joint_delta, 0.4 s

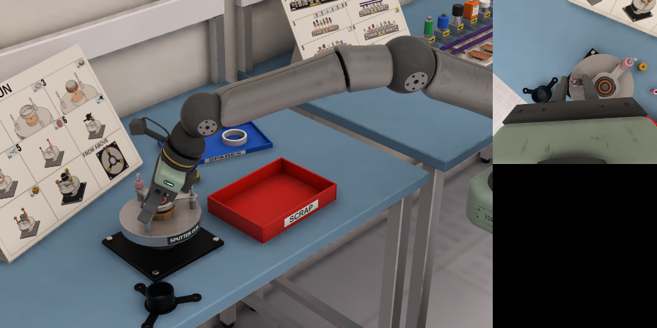R joints 17 56 -19 49 7 48 18, 748 -364 982, 35 -35 -87, -71 -71 0, 29. Torso joints 494. Base. Camera 1445 669 1810, -58 -63 -51, -73 68 -2

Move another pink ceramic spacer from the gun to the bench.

R500500500500500500500471 B500500500
